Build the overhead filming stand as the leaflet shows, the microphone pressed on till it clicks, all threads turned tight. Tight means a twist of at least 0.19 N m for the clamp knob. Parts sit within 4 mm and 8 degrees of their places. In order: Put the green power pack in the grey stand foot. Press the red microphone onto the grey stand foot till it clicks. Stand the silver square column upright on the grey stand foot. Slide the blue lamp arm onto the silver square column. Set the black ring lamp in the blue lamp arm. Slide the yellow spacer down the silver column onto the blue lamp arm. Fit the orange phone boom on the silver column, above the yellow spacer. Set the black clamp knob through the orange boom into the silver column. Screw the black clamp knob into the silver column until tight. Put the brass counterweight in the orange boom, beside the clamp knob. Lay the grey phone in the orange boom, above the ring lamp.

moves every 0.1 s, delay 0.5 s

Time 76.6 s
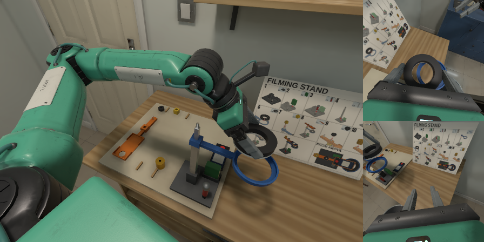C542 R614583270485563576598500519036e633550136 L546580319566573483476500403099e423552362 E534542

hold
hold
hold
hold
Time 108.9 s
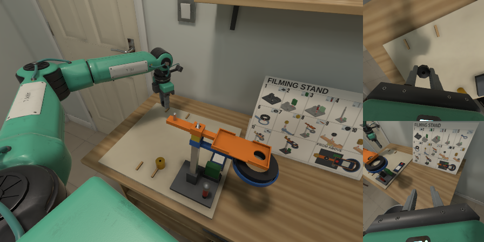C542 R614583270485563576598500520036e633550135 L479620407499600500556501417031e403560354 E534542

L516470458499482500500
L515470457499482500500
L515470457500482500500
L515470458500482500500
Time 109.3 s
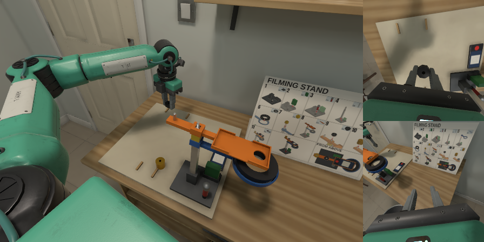C542 R614583270485563576598500520036e633550135 L486608389499600500575501434031e400557353 E534542

L515470457499482500500
L515470458499482500500
L515470458499482500500
L515470458499482500500
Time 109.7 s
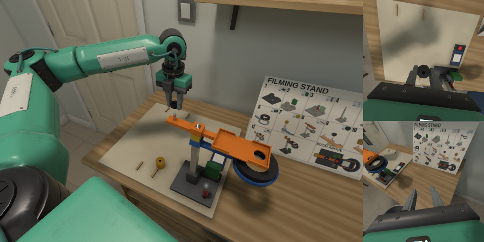C542 R614583270485563576598500519036e633550136 L493595372500600500590500456031e402553354 E534542

L514471459500482500500e525475505
L513474462500484501500
L511478466499486500500
L509487473499488500500
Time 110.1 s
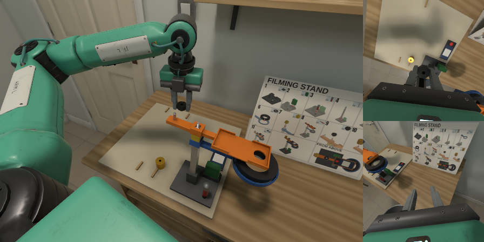C542 R614583270485563576598500519036e633550136 L499583355499600500598501481031e409547356 E534542

L507496480500491500500
L503504488500495500500
L500508494
hold
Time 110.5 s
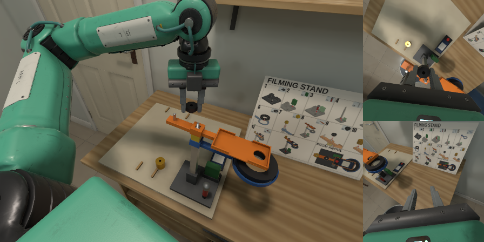C542 R614583270485563576598500519036e633550136 L506571338499600501600501507031e419538359 E534542

L499502500
hold
hold
hold
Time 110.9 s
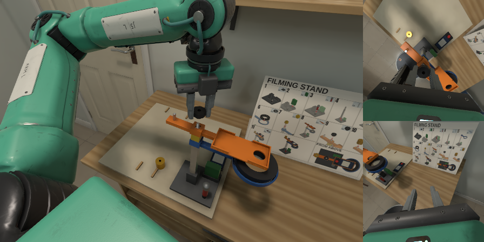C542 R614583270485563576598500519036e633550136 L510568329499600500598501520031e425534360 E534542

hold
hold
hold
L498500499
L497502499
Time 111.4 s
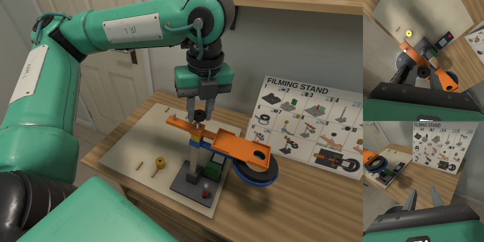C542 R614583270485563576598500519036e633550136 L510570329499600500598501520031e425534360 E534542

L498506499499499500500
L498508499
L499509500500500500500
L499508500
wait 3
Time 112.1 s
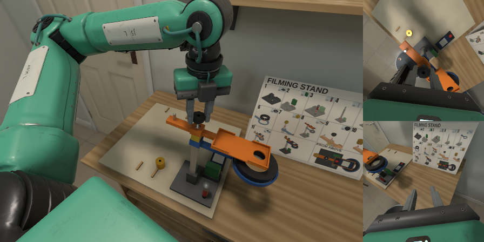C542 R614583270485563576598500519036e633550136 L509572329499600499598501521031e424535360 E534542

hold
hold
L498500500
hold
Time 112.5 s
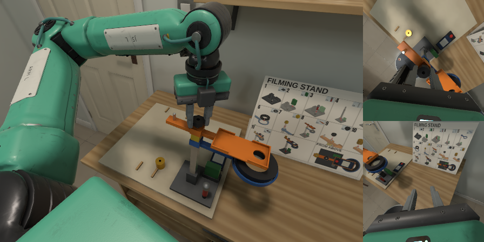C542 R614583270485563576598500519036e633550136 L509575329499600500598501520031e424537360 E534542

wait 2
L498500499500522500500
L498500499500543500500
L498500500500553500500e502509503
L499500500500553500500
L499500500500554499500
L498500500500554499500
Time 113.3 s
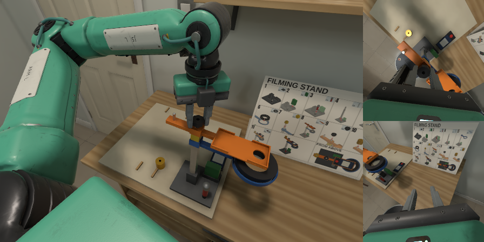C542 R614583270485563576598500519036e633550136 L509575329499600499598501520031e424537360 E534542

L499500500500553499500e501509502
L499500500500553499500e499498499
L499500500500553499500e498495498
L499500500500554499500
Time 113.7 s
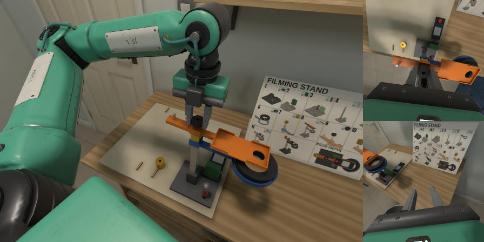C542 R614583270485563576598500519036e633550136 L509575329499600500589501454031e425540361 E534542

L499500500500554499500e500502500
L500500500499554499500e499498499
L500500499499553499500
L500500499499554499500e501505501
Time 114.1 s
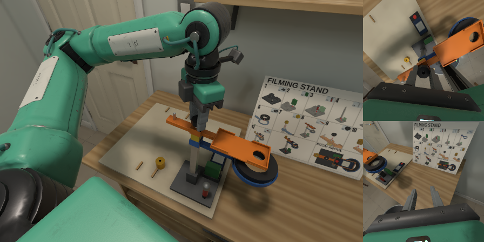C542 R614583270485563576598500519036e633550136 L509575329499600500530500405031e426543362 E534542

L499500499499554499500e498498499
L499500499499554499500
L499500499499554499500e501506501
L500500499499554500500e501502501
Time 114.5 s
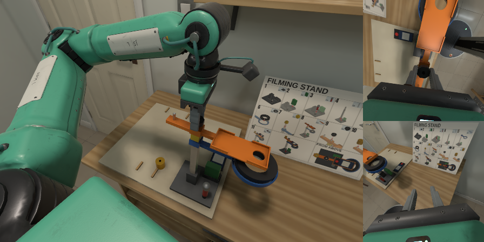C542 R614583270485563576598500519036e633550136 L509575329499600500454499411031e425542362 E534542

L500500499499553500500e500496499
L499500499499554500500
L499500499499553499500e500506501
L499500499499554500500e498498500
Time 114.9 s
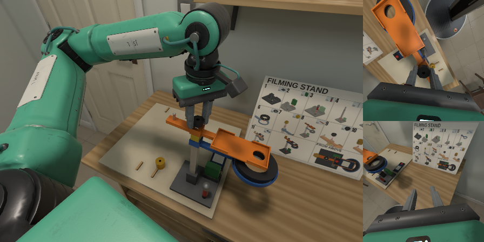C542 R614583270485563576598500519036e633550136 L509575329499600500405499469031e425543362 E534542

L499500499499553500500
L499500498499553500500e502507502
L499500499499554500500
L498500499499550500500e503509502
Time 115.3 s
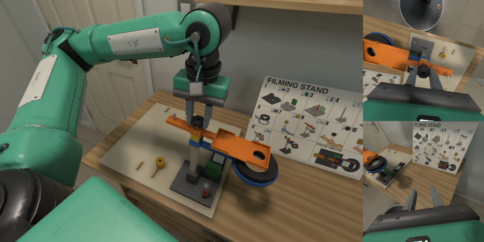C542 R614583270485563576598500519036e633550136 L509575329499600500411499545031e426543362 E534542

L498500499499532500500
L498500499500512500500
hold
L499500499
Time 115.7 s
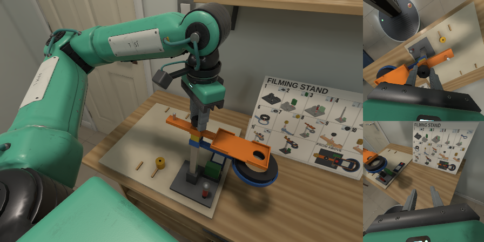C542 R614583270485563576598500519036e633550136 L509575329499600500469500595031e426544362 E534542

L499500499500499500513
hold
hold
hold
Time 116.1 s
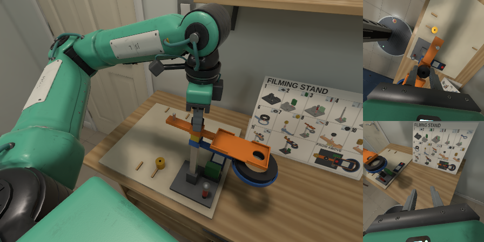C542 R614584270485563576598500519036e633550136 L509575329499600500516500599031e427546363 E534542

L499499500499497500500
L499499500500479500500
L498500500500458500500
L498499499500448500500e495489497
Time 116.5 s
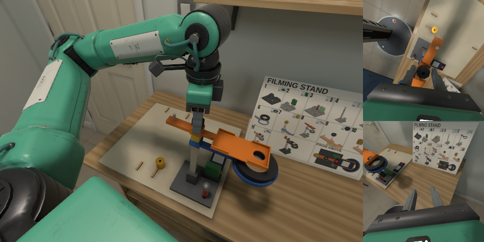C542 R614584270485563576598500519036e633550136 L509575329499600500516500599044e427546363 E534542

L498499499500447500500
L499499500500446500500
L499500500500446500500e497490497
L499500500500447500500
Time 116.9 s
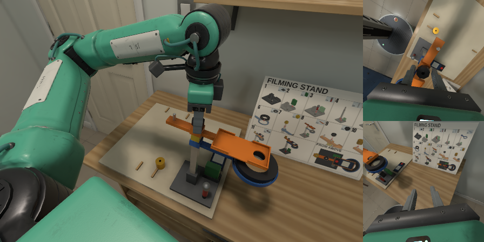C542 R614584270485563576598500519036e633550136 L509575329499600499504501600044e427546363 E534542

L499499499500447500500
L499499499500446500500e498492498
L499499499500446500500
L499500499500447500500e497490497
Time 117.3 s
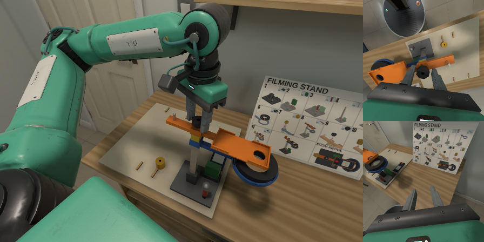C542 R614583270485563576598500519036e633550136 L509575329500600500433500574044e425542362 E534542

L499499499500447500500
L498499500500446500500
L499499500500446500500e497489496
L499500499500446500500
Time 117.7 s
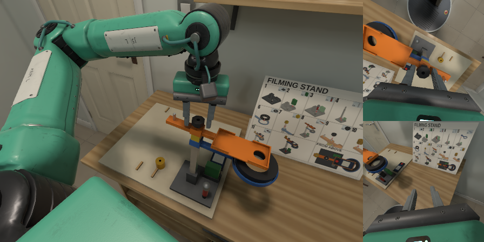C542 R614583270485563576598500519036e633550136 L509575329499600500400500505044e424538360 E534542

L499499499500446500500
L499499499500447500500e497491497
L499499500500447501500
L499500500500446501500
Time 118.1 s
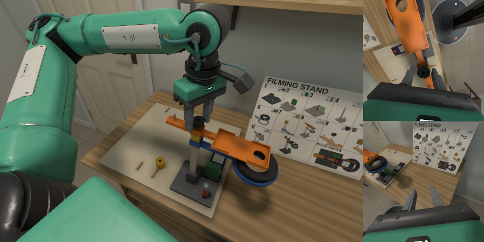C542 R614583270485563576598500519036e633550136 L509575329499600500426499433044e422534359 E534542

L499500499501446500500e498487495
L498499499501446500500
L498499499500446500500
L499499499500447500500
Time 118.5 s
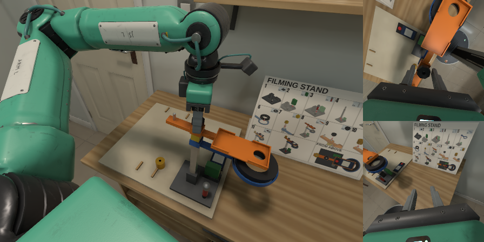C542 R614583270485563576598500519036e633550136 L509575329500600499495499400044e421530357 E534542

L499500500500446500500e499489495
L499499500500446500500
L499499499500446501500
L499499499500447501500e501487494
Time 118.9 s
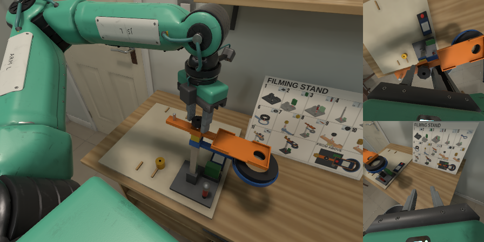C542 R614583270485563576598500519036e633550136 L509575329499600500567500426044e420525355 E534542

L499499499500450500500
L499499499501468500500
hold
L499500500500498500500
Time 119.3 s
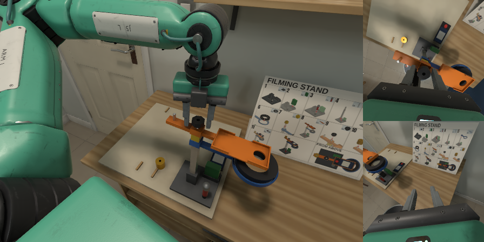C542 R614583270485563576598500519036e633550136 L509575329500600499600500495044e419521353 E534542

L499500500500500500476
hold
hold
hold
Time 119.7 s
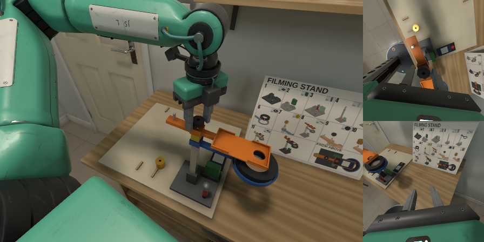C542 R614583270485563576598500519036e633550136 L509575329499600500582501557044e419516351 E534542

hold
hold
L498499500500504500500
L498499500500522500500
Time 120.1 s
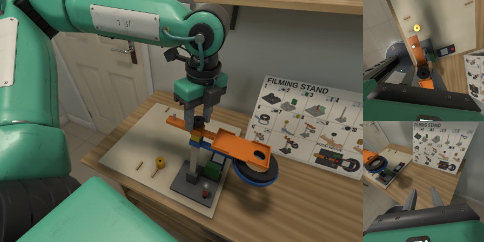C542 R614583270485563576598500519036e633550136 L509575329499600500581501559044e419516351 E534542

L499499500500542499500
L499499499500552499500e503510505
L499499499500554500500
L499499499500554499500
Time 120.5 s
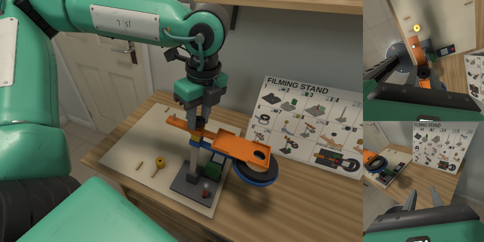C542 R614583270485563576598500519036e633550136 L509575329499600500581501559031e419516351 E534542

L499499499500553499500e501511505
L499499500499554499500
L499499499499555499500
L499499499500554499500e502510504
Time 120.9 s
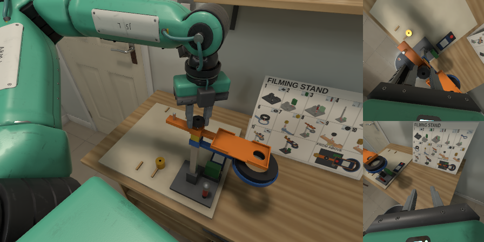C542 R614583270485563576598500519036e633550135 L509575329499600500599501512031e420520353 E534542

L499499499500554499500
L499499499499554499500
L499499499499554499500e502510503
L499499499499554499500
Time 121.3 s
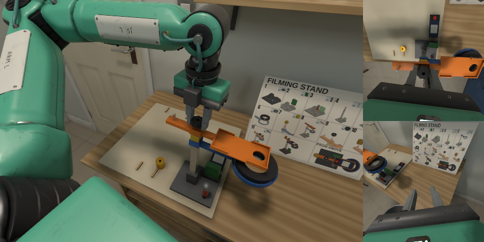C542 R614583270485563576598500519036e633550136 L509576329499600500578501438031e421524355 E534542

L499499499499554500500
L499499499499554500500e503511504
L499499499499555500500
L499499499499554500500
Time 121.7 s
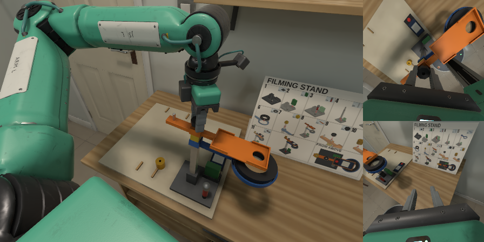C542 R614584270485563576598500519036e633550136 L509576329499600500511500401031e421529357 E534542

L499499499499554500500e502509503
L499499499499554500500
L499499499499554500500
L499499499499554500500e503509503
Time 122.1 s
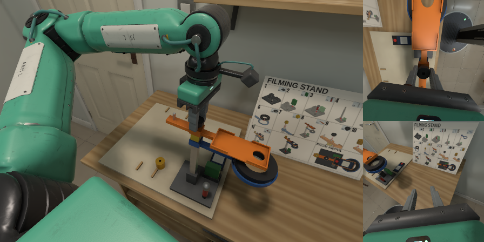C542 R614583270485563576598500519036e633550135 L509576329499600501437500422031e422533359 E534542

L499499499499554500500
L498499499499554500500
L498499499499554500500e504509502
L499499499500554500500
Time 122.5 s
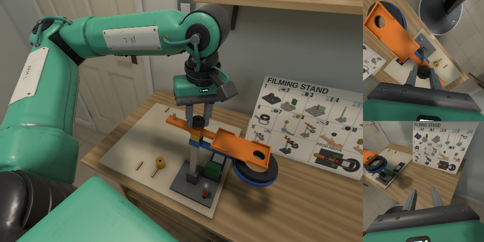C542 R614583270485563576598500519036e633550135 L509575329499600500400500490031e423537360 E534542

L499499499500555500500
L499499499500554500500e505511503
L499499500500551500500
L499499500500532500500
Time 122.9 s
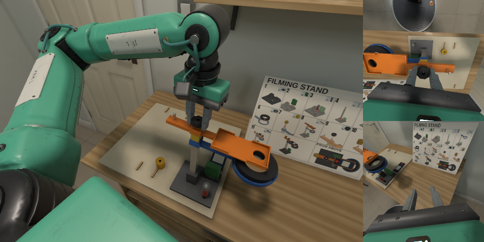C542 R614583270485563576598500519036e633550135 L509576329500600500423500563031e425542361 E534542

L499499499500513500500
hold
hold
L498499500500499500513
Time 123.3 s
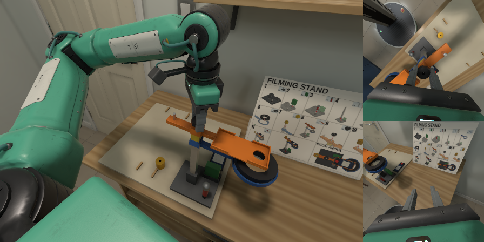C542 R614583270485563576598500519036e633550135 L509576329500600500491500600031e426546362 E534542

hold
L499499499500500500500
L499499499
L499499499500497500500
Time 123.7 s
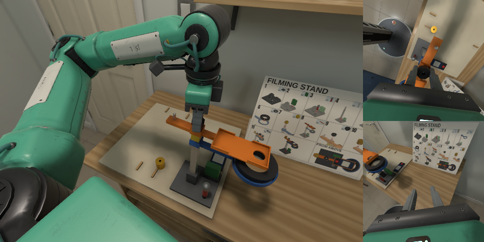C542 R614583270485563576598500519036e633550135 L509576329499600500520501598031e427547363 E534542

L499499500500478500500e496494499
L499500500500458500500
L499499499500448500500
L499499499500447500500e496491498
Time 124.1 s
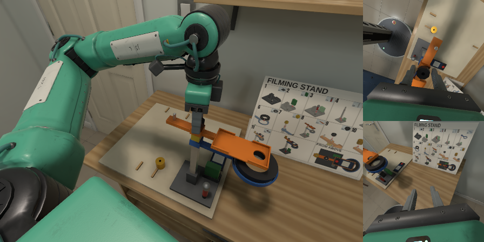C542 R614583270485563576598500519036e633550136 L509576329499600500519501598044e427547363 E534542

L499499500500447500500
L499500500500446500500
L498500499500446500500e496490497
L498499499500447500500
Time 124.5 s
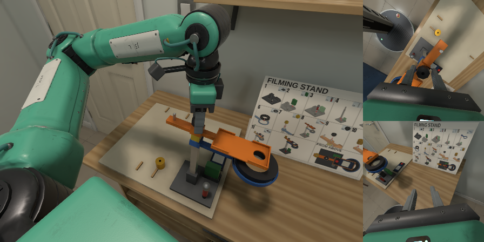C542 R614583270485563576598500519036e633550136 L509576329499600500489500599044e426545362 E534542

L499498499500446500500
L499499499500446500500e498490497
L499500500500446500500
L499500500500446500500
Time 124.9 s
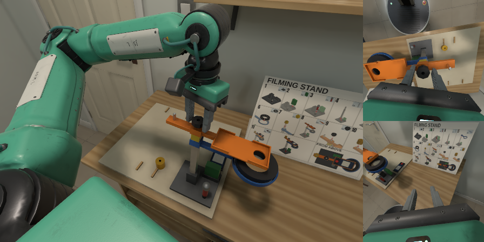C542 R614583270485563576598500519036e633550136 L509576329499600499422500563044e425542361 E534542

L499500499500447500500e498491497
L499499499501447500500
L499499499501447500500e498488496
L499499499500447500500
